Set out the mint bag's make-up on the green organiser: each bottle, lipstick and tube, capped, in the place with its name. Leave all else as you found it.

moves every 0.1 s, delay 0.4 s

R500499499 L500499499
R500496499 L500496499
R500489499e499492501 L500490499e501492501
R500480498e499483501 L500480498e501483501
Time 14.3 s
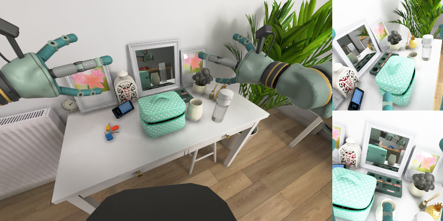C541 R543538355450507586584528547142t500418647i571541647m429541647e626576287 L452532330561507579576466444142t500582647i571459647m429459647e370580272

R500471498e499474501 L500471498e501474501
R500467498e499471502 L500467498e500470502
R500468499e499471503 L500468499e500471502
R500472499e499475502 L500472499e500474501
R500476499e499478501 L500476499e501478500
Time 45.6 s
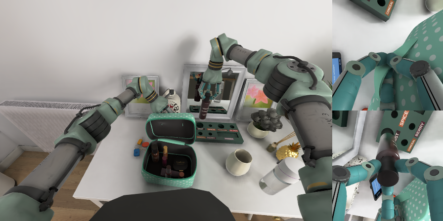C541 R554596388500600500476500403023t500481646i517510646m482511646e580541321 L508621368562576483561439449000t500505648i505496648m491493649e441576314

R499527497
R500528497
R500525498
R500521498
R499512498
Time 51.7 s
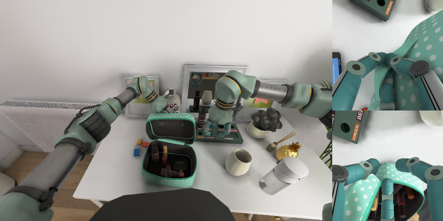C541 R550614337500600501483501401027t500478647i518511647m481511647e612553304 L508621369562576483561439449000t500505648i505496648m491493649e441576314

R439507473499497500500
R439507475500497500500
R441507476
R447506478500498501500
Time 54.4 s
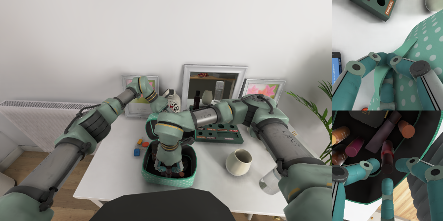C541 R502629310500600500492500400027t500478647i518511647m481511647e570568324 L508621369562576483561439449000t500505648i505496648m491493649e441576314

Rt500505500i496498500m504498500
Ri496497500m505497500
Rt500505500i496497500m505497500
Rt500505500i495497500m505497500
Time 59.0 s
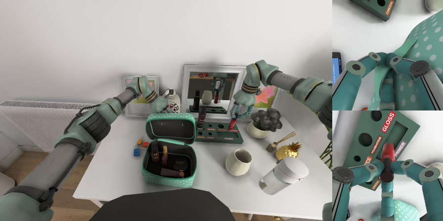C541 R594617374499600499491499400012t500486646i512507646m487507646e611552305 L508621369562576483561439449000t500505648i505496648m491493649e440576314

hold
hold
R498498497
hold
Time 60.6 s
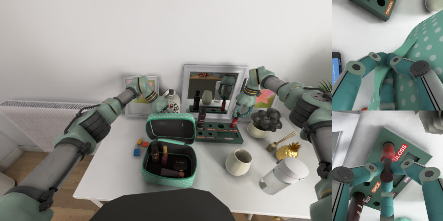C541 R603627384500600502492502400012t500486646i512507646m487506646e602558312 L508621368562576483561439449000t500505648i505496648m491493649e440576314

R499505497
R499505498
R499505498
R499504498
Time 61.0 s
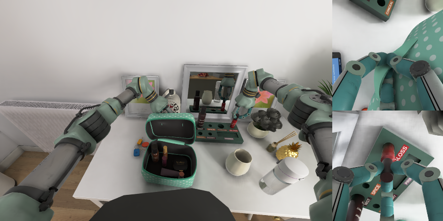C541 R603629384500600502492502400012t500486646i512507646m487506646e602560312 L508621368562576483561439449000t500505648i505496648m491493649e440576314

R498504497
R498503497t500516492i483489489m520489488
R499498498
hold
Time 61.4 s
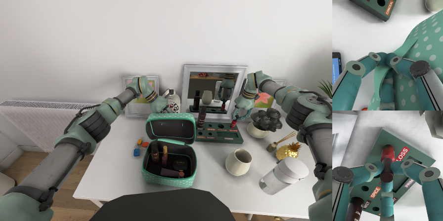C541 R603632385500600502492502400012t500486646i512507646m487506646e601562312 L508621368562576483561439449000t500505648i505496648m491493649e440576314

R499498498
hold
hold
hold
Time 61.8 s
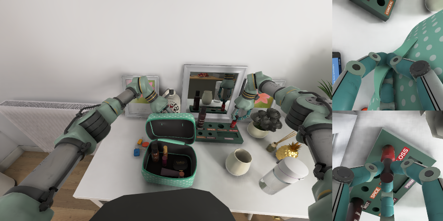C541 R603632385500600503492503400012t500486646i512506646m487507646e601562313 L508621369562576483561439449000t500505648i505496648m491493649e441576314

Rt500513493i486492491m516490490
Rt500505498i494497497m506496497
Rt500499500i501500500m499500500
Rt500498500i501501500m498501500
Rt500497500i502501500m498502500
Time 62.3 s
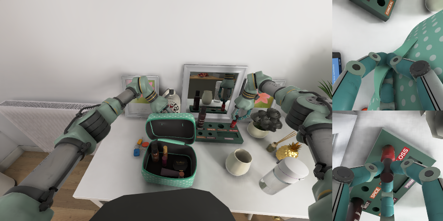C541 R603632385500600502492502400013t500486646i512506646m487507646e601561312 L508621369562576483561439449000t500505648i505496648m491493649e441576314

Rt500496500i503501500m497502500
Rt500494500i506503500m495503500
Rt500496500i505503500m496502500
Rm498502500
hold
R498497497
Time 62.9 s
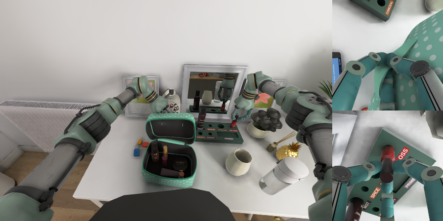C541 R603632384500600502492502400021t500481647i515508646m484509647e601562312 L508621369562576483561439449000t500505648i505496648m491493649e440576314

R498488496
R496478494t500499500m499500500
R490469486500499500500i500501500
R481468474499498500500 L499498497
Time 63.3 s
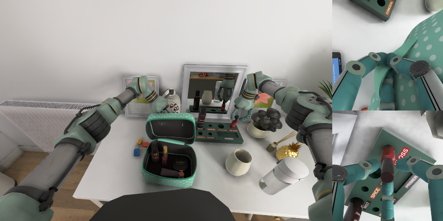C541 R603632384500600502492502400028t500478647i520511646m481511647e601562312 L508621368562576483561439449000t500505648i505496648m491493649e440576314

R471476461497497500500
R464488453496496500500
R460497449496495500500
R459501447496495500500
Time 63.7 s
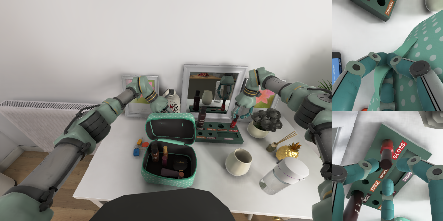C541 R601625382500600503492502400029t500477647i520511646m480511647e604558310 L508621368562576483561439449000t500505648i505496648m491493649e440576314

R458501448496495500500
R457501448496496500500
R455501450496496500500
R454501451496496500500
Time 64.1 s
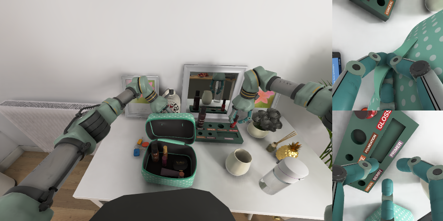C541 R589621366500600499497499400030t500477647i520511646m480511647e615554302 L508621369562576483561439449000t500505648i505496648m491493649e440576314

R452501454496495500500
R451501456496495500500
R449501458496495500500
R448501459496496500500
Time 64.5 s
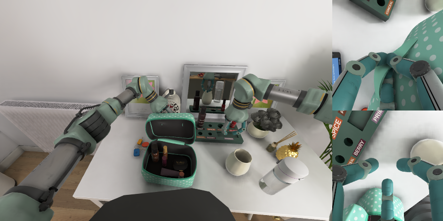C541 R574622348501600495502495400030t500477647i520512646m480511647e619554298 L508620369562576483561439449000t500505648i505496648m491493649e440576314

R446501461496496500500
R445502463496496500500
R444502465496495500500
R443502465496495500500
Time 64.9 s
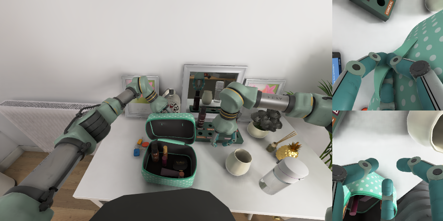C541 R556623333502600491508490401030t500477647i520512646m480511647e616556301 L508621369562576483561439449000t500505648i505496648m491493649e441576314

R444501466496496500500
R446503468497496500500
R455509473497497501500
R466517479498497501500
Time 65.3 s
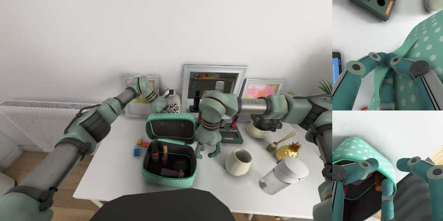C541 R537624320503599486514486402030t500477647i520512646m480511647e605559310 L508621369562576483561439449000t500505648i505496648m491493649e441576314

R480522487
R490522493
R497515497500500500500
hold
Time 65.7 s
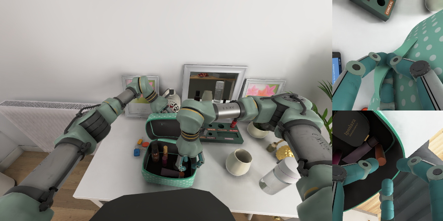C541 R520626309504598482518482403030t500477647i520512646m480511647e589563319 L508621369562576483561439449000t500505648i505496648m491493649e441576314

hold
hold
R501506500
R501513501
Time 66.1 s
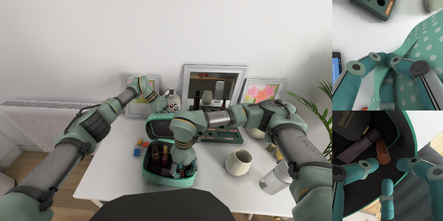C541 R516633307504598482519481404030t500477647i520512646m480511647e583570320 L508621369562576483561439449000t500505648i505496648m491493649e441576314

R502518501
R501518501
R501516500500500500500
R500514499
R500508499i500500501
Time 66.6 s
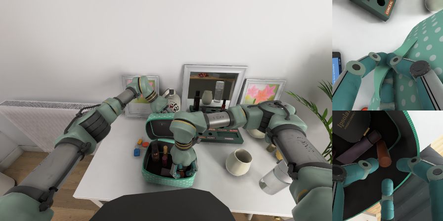C541 R516635307504598482519481404030t500477647i520512646m480511647e584571320 L508620369562576483561439449000t500505648i505496648m491493649e441576314

hold
hold
Rt500504500i496498500m504498500
Rt500505500i495497500m505498500
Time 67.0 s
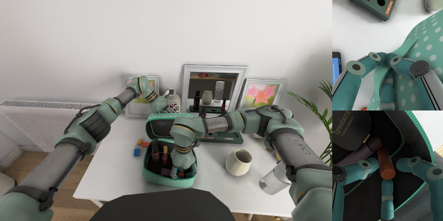C541 R516642308504598481519481404030t500477647i520511646m480511647e584575319 L508621369562576483561439449000t500505648i505496648m491493649e441576314

Rt500505500i495497500m505498500
Rt500505500i495497500m505497500
Rt500505500i495497500m505497500
Rt500503499i495497498m504498498
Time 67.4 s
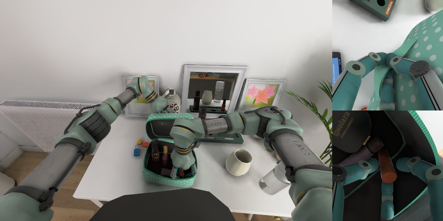C541 R516643308504598481519481404026t500479647i518511647m481510647e584576319 L508621369562576483560439449000t500505648i505496648m491493649e441576314

Rt500510496i486492493m513492493
Rt500516492i479488487m521488487
Rt500518491i477487485m523487486
hold
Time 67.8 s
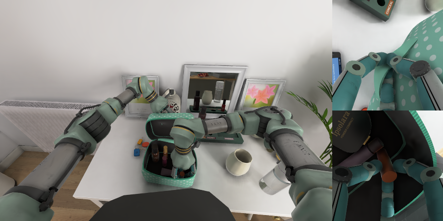C541 R516643308504598481519481404018t500483647i515509648m485509648e584576319 L508621369562576483561439449000t500505648i505496648m491493649e441576314

hold
hold
R499497499
R499488499
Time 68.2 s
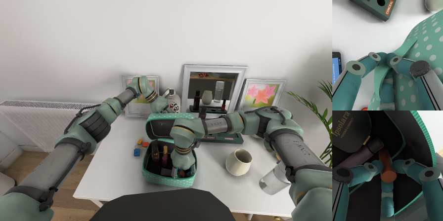C541 R516643308504598481519481404015t500484647i514508647m486507647e584576319 L508621369562576483561439449000t500505648i505496648m491493649e441576314

R499475499
R500463499
R501455499
R502452500500501500500
R506452503500503500500
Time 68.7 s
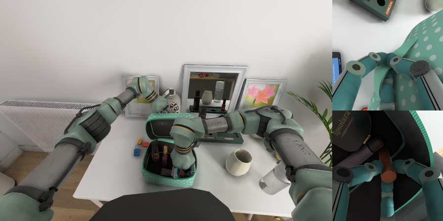C541 R516641308504598481519481404015t500485647i514508647m486507647e584575319 L508621369562576483561439449000t500505648i505496648m491493649e441576314

R514457507499508500500
R523463513499512500500
R532475518500517500500
R538486522500519500500
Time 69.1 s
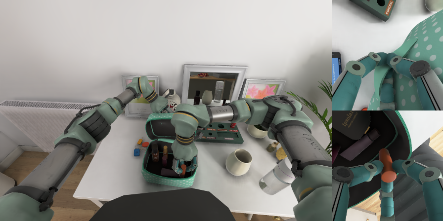C541 R517626308503598482519481404015t500485647i514508647m486507647e584566320 L508620369562576483560439449000t500505648i505496648m491493649e441576314

R541495523500521500500
R542499524500522500500
R542500524500522499500
R541501524500522499500
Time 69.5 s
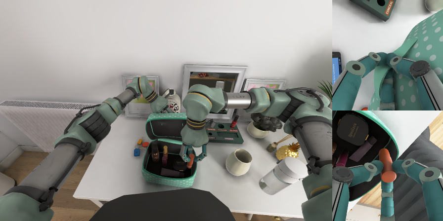C541 R525614313500598481503481402015t500485647i514508647m486507647e593558317 L508621369562576483560439449000t500505648i505496648m491493649e441576314

R539500525500522499500
R537501526500522499500
R534500529501522500500
R531501531501521500500
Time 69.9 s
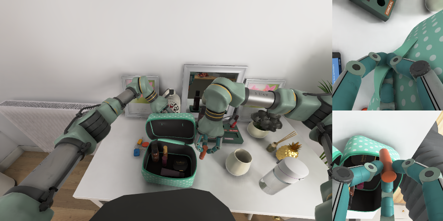C541 R542614323495598481474480405015t500485647i514508647m486507647e610557307 L508621369562576483561439449000t500505648i505496648m491493649e441576314

R527500534501521500500
R524500536500521499500
R520500538500522499500
R516500540500522499500
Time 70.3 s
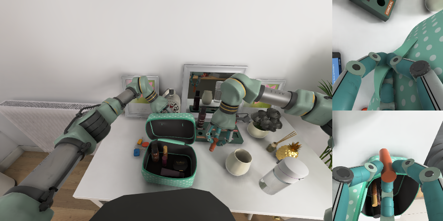C541 R553614332490598483452480414015t500485647i514508647m486507647e616558302 L508621369562576483561439449000t500505648i505496648m491493649e441576314

R512500542501522500500
R510500544501522500500
R508500545501522500500
R507500546500522499500
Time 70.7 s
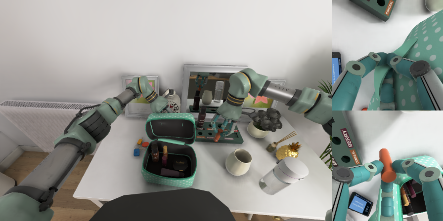C541 R562615346486598486431480430015t500485647i514508647m486507647e617558300 L508621369562576483561439449000t500505648i505496648m491493649e440576314

R506500546500522499500
R507501546501521499500
R506506543501520500500
R506511538501518500500
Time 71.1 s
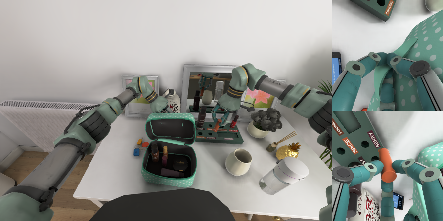C541 R566616362483598490415480451015t500485647i514508647m486507647e612559305 L508621369562576483561439449000t500505648i505496648m491493649e440576314

R504518528501514500500
R503522520501510499500
R501525512501506499500
R500527507501504499500
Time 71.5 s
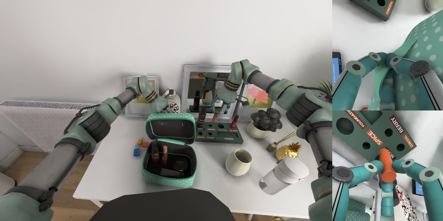C541 R568617379481598494405480474015t500485647i514508647m486507647e601559313 L508621368562576483561439449000t500505648i505496648m491493649e440576314

R500525502
R499523499
R499513498
R499506498
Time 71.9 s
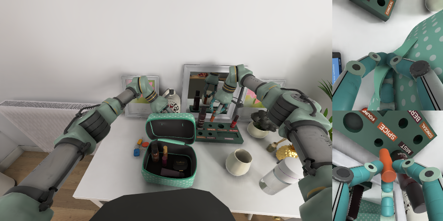C541 R570626386481598497403481486015t500485647i514508647m486507647e591563317 L508621368562576483561439449000t500505648i505496648m491493649e440576314

hold
hold
hold
hold
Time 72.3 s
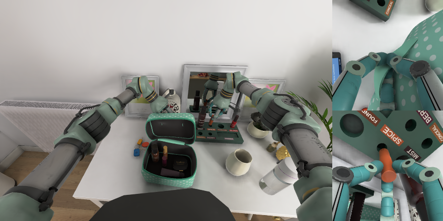C541 R570634387481598497403481487015t500485647i514508647m486507647e589567318 L508621368562576483561439449000t500505648i505496648m491493649e440576314

R498497497
R498497496
R498497496
hold
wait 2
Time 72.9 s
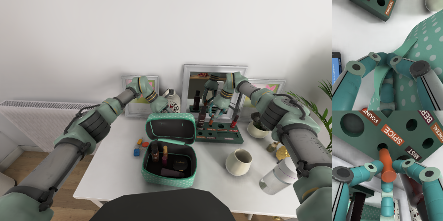C541 R570634387481598498403481487015t500485647i514508647m486507647e588568318 L508621368562576483561439449000t500505648i505496648m491493649e440576314

R498500497499500498500
R498502497498500496500
R498504497497500494500
R499505497498500495500
R498505497
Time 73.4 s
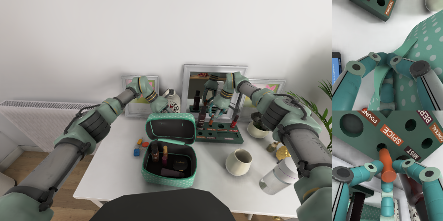C541 R570633387481598498403481487015t500485647i514508647m486507647e589568318 L508621368562576483561439449000t500505648i505496648m491493649e440576314

R499505497
R499505497
R499505497
R499505497
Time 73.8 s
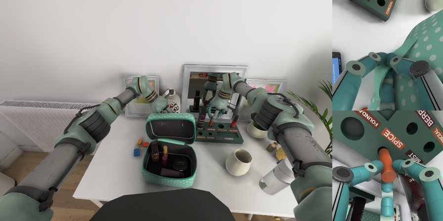C541 R570635387487599495402486487015t500485647i514508647m486507647e585568319 L508621368562576483561439449000t500505648i505496648m491493649e441576314

R499505497
R499505497
R499505497
R499504497
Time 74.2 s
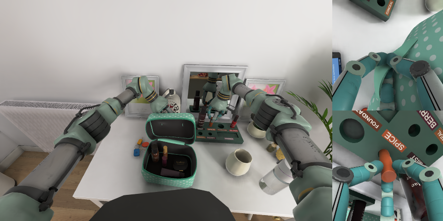C541 R570638387487599495402487487015t500485647i514508647m486507647e584569320 L508620368562576483561439449000t500505648i505496648m491493649e440576314

R499504497
R499504497
hold
R499498497
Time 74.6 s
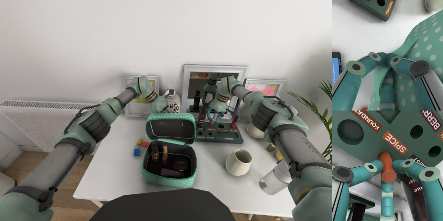C541 R570641387487599495402487487015t500485647i514508647m486507647e583570320 L508621368562576483561439449000t500505648i505496648m491493649e441576314

hold
hold
R499498497
hold
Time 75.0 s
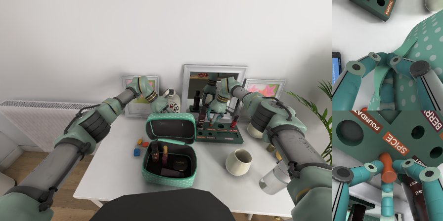C541 R570642387487599495402486488015t500485646i514508647m486507647e583571320 L508620369562576483561439449000t500505648i505496648m491493649e441576314

hold
Rt500511495i485491492m515492492
Rt500503499i496498499m504498499
Rt500499500i501500500m499500500
